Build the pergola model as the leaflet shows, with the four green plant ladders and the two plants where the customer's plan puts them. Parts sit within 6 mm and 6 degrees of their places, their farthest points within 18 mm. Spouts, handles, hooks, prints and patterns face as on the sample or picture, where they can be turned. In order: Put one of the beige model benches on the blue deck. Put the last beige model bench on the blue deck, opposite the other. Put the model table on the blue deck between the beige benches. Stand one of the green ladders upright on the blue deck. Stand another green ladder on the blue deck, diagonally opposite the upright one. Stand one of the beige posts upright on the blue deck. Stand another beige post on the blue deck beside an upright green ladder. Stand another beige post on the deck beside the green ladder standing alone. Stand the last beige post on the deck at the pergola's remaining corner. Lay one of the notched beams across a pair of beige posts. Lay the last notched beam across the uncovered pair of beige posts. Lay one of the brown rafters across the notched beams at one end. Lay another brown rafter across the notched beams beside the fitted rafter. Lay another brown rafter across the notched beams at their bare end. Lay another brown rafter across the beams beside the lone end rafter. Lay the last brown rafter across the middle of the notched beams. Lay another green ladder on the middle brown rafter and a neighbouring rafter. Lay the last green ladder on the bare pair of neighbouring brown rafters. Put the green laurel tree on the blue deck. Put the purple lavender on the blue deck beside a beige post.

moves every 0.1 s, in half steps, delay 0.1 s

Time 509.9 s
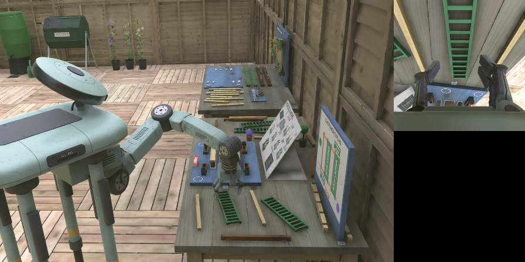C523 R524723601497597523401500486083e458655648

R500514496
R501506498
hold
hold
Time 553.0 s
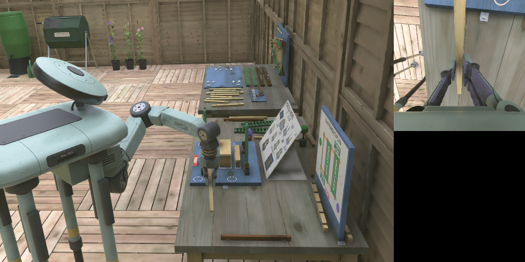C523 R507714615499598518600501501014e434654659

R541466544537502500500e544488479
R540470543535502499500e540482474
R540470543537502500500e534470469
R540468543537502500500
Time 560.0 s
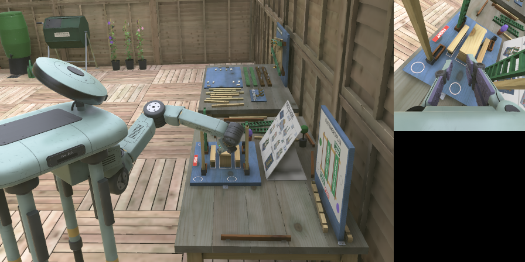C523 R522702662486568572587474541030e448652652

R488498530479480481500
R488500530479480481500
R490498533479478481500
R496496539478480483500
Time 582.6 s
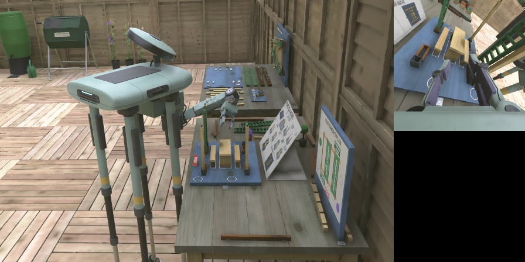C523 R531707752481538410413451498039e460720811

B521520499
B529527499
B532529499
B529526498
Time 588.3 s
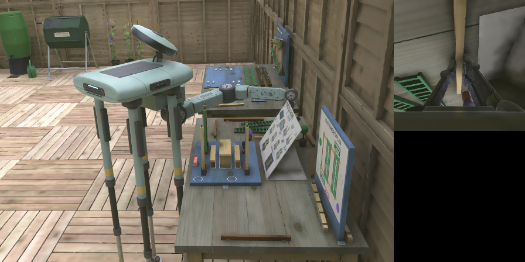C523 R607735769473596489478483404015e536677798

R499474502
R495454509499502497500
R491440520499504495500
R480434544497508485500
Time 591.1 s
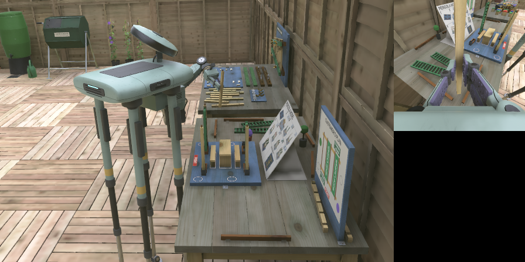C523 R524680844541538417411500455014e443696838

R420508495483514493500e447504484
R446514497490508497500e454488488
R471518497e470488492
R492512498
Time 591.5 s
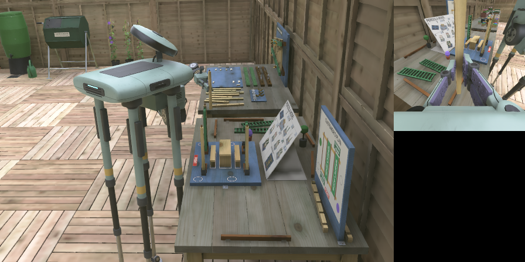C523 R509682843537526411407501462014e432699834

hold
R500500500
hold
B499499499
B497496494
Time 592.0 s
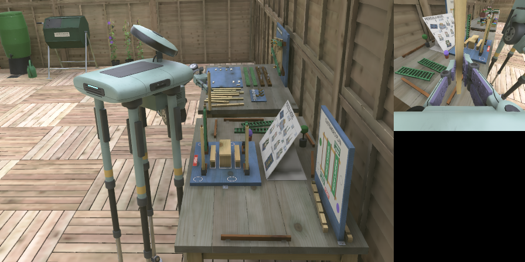C523 R508683843536526410407500463014e431699834

R501500498 B492489483
B485482471
B480475460
B476470452
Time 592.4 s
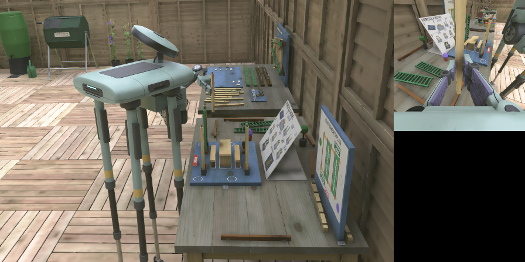C523 R516684833532526409406500467014e438699828

B472467446
B470465443
B469463440
B470464441
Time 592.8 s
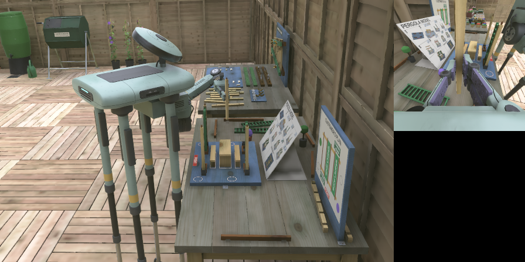C523 R536683798516526405401500483014e459699805

B472468446
B475471452
B480476460
B485482470
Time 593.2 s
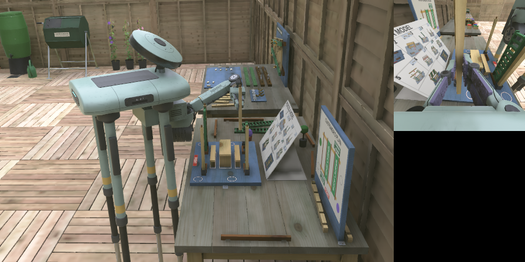C523 R551683758500526404400500500014e476699778

B491489482
hold
hold
hold
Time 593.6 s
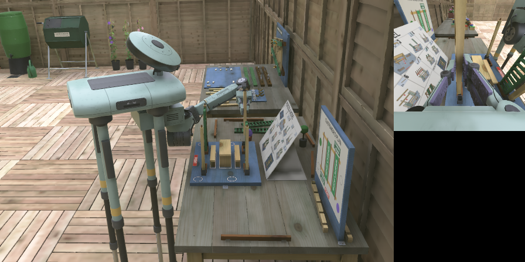C523 R555683742494526404400500506014e481699767

hold
hold
hold
hold
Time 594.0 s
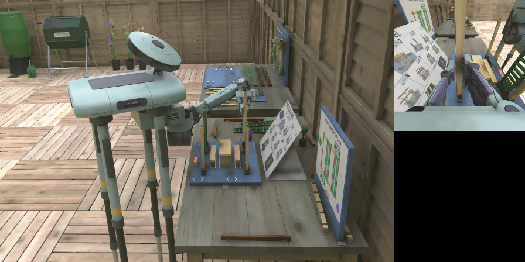C523 R555683743494526404400500506014e481699768

R500486500
R500472500
R500460500
R497458501e501466503
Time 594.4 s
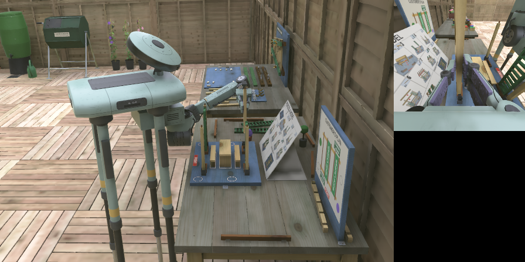C523 R555679743494526404400500506014e481697768

R496490502
R496532502
R499564502
R499572502
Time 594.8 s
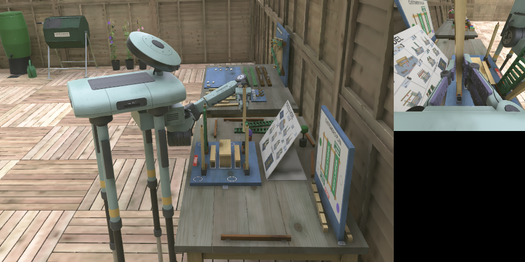C523 R554681743494526404400500506014e481695768

R499558502
R500536500e488512498
R500518500e491500499
R500506500e498502499
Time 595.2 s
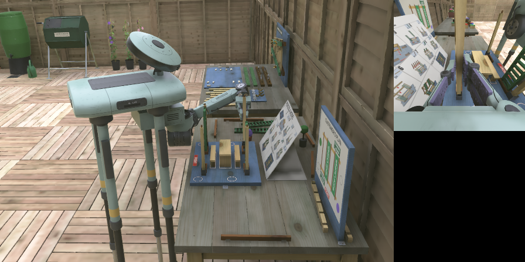C523 R554692743494526404400500506014e479702768

R500502500
hold
hold
R500500500500498500500
hold
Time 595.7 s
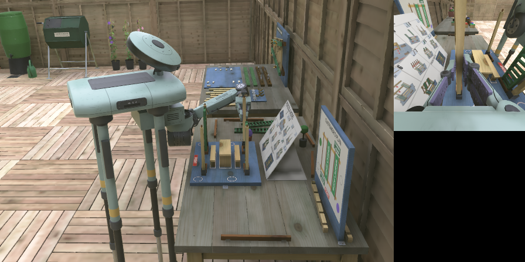C523 R554692744494526404400500506014e479703768

hold
R500502500
R500506500
R500510500
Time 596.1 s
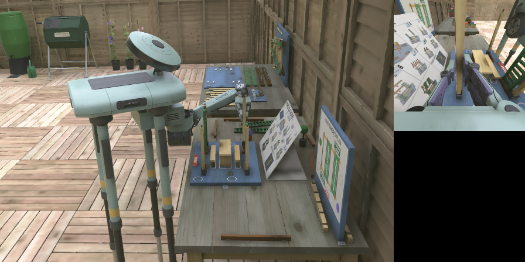C523 R554692744495526404400500505014e478703768

R500510500
R500514500
R500516500
R502522501
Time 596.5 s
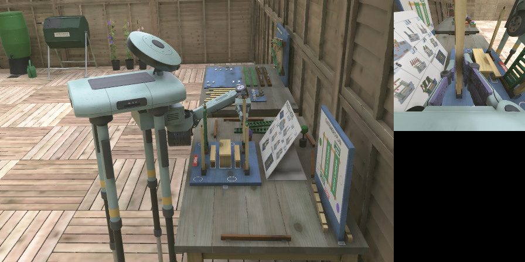C523 R554695743495526404400500505014e478704767

R502526501
R503534499
R505542499
R505538499
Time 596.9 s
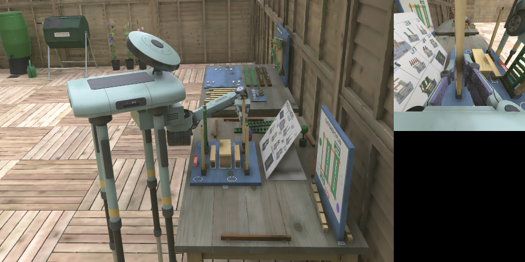C523 R553696744495524403400501505014e478706767

R501518498
hold
hold
hold
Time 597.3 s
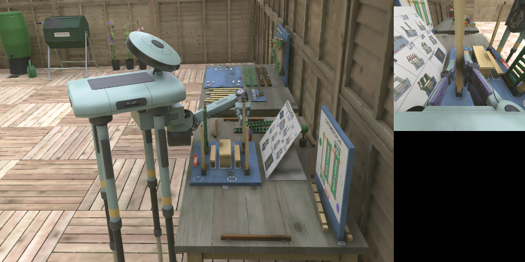C523 R554700744495525403400501506014e478708767

R503520499e490494501
R503526499e489490503
R503528499e489490503
R503526499e490494501
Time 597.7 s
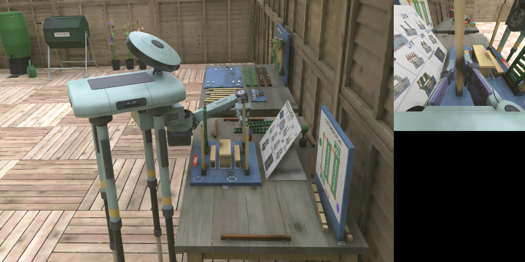C523 R554701744495524403400501506014e477707767

hold
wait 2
R501508498
R502502497505500503519
hold
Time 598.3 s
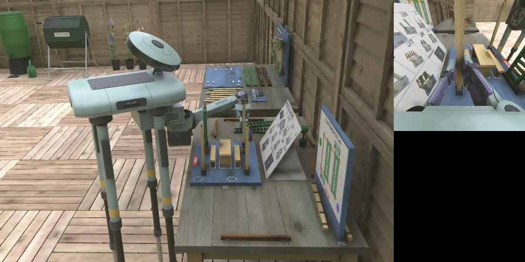C523 R554702744495524403400501505014e477706767

R501502498
hold
hold
R500500500503498499500
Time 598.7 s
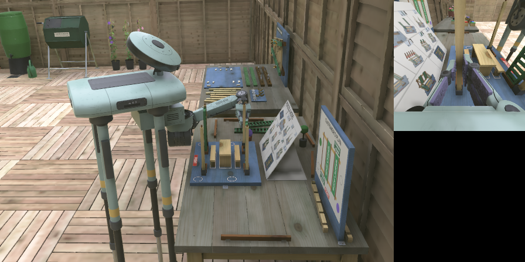C523 R554702744494525403400500506015e477706767

hold
R500500500
hold
hold
R500498512
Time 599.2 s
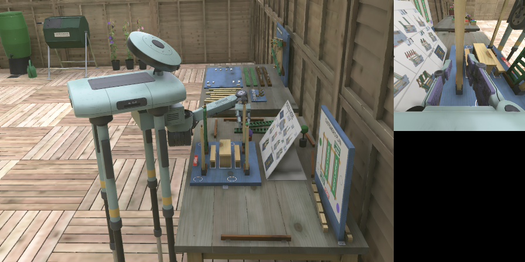C523 R554702744495526404400500505033e476705767

R500490523e510482503
R502474533e505442507
R502454536497496501467e499400511
R502430524493486500500e480412507
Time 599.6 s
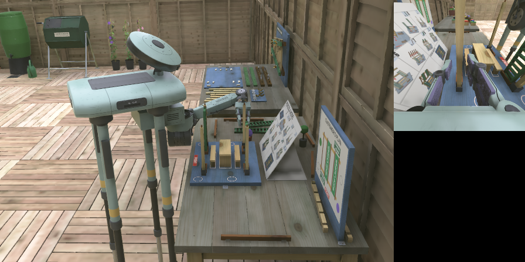C523 R554700748495526404400500505033e477699768

R502414508491474499500
R502408501488468498500
R501404498485468498500e441476498
R502404497485468498500e439474493
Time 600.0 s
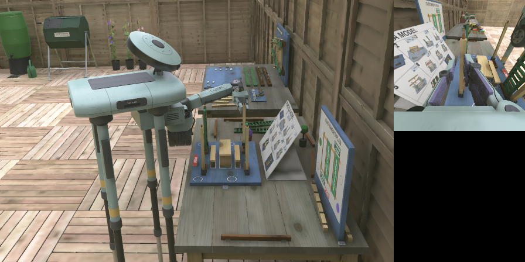C523 R555682751511520403401500489014e470686769

R502408492486468497500e436478491
R502414485485468494500e434486490
R502426476487472495500e440486489
R501464462490480497500e447502488
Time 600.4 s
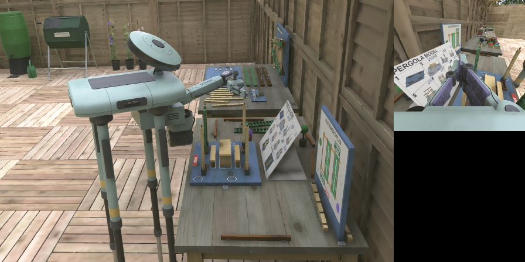C523 R556661749535509407406500465000e456680767

R500490452493486496500e453512489
R499508462
R498516483
R500516496
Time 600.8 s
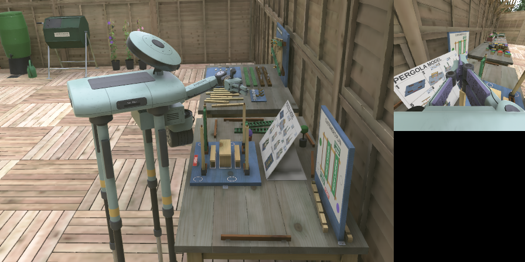C523 R556657740545504411411500455000e447681765

hold
hold
R500502500
hold
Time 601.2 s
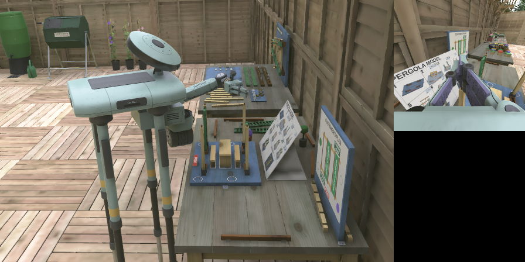C523 R556659740545503411411500455000e446683765

hold
hold
R500506496
R500514493
R499516495
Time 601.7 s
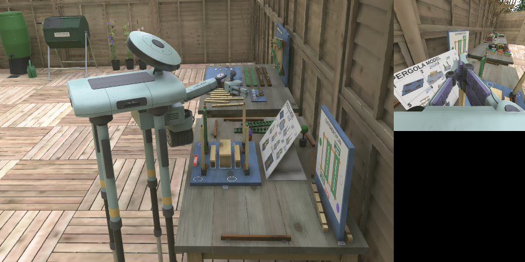C523 R556660739545503411411500455000e446683765

R498516499
R500516500
R500516500
R500516500
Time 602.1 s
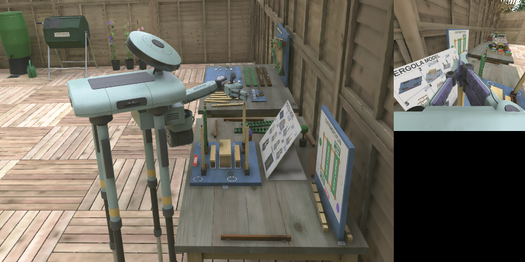C523 R555663739545503411411500455000e446686765

R500516500
R500512500
R500508500
R500506500
